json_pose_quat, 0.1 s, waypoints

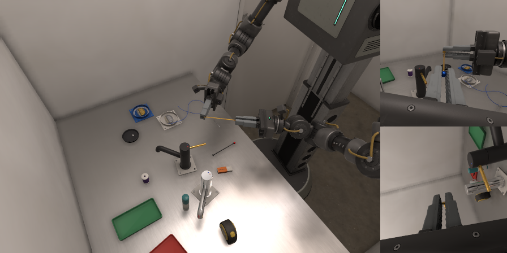R 588 67 222, 67 74 -7, -5 -5 -100, 8. L 479 141 224, 87 -49 -2, -49 -85 -18, 9. Base. Camera 859 646 928, -22 -59 -77, -93 36 0
{"right": {"position": [0.588, 0.067, 0.222], "rotation": [0.636, -0.681, 0.267, -0.245], "gripper": 0.008}, "left": {"position": [0.479, 0.141, 0.224], "rotation": [0.118, 0.670, -0.244, 0.691], "gripper": 0.009}, "base": [0.000, 0.000, 0.000]}

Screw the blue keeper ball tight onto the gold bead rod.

{"right": {"position": [0.587, 0.067, 0.222], "rotation": [0.636, -0.680, 0.271, -0.242], "gripper": 0.000}, "left": {"position": [0.478, 0.141, 0.224], "rotation": [0.116, 0.671, -0.245, 0.690], "gripper": 0.016}, "base": [-0.001, 0.000, 0.001]}
